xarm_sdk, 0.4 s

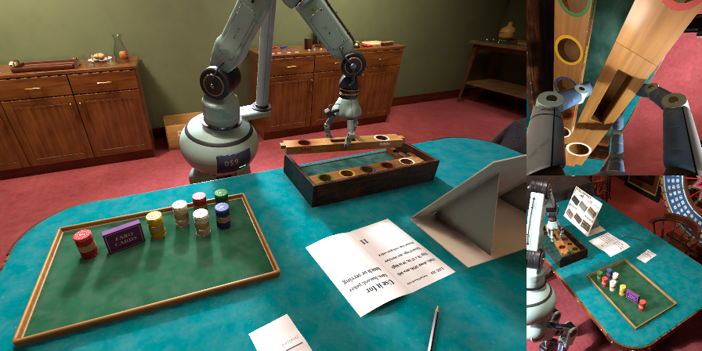R 320 294 129, 0 -1 -100, -93 38 0, 63, tips 0 -41 148, 33 22 147, -30 25 147. Base. Camera 1025 -402 558, -76 41 -51, 48 88 -2
arm.set_servo_cartesian([320.0, 293.7, 129.5, -179.7, -0.3, -112.3])
arm.set_gripper_position(380)
arm.move_thumb(0.0, -40.6, 147.5)
arm.move_index(32.7, 22.1, 147.5)
arm.move_middle(-30.1, 24.9, 147.4)
base.move(0.0, 0.0, 0.0)

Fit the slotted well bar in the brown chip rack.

arm.set_servo_cartesian([311.1, 337.8, 119.6, -179.9, 0.0, -100.4])
arm.set_gripper_position(293)
arm.move_thumb(0.0, -17.8, 140.9)
arm.move_index(23.4, 4.0, 143.2)
arm.move_middle(-26.5, 14.5, 146.1)
base.move(-0.2, -0.1, 0.0)
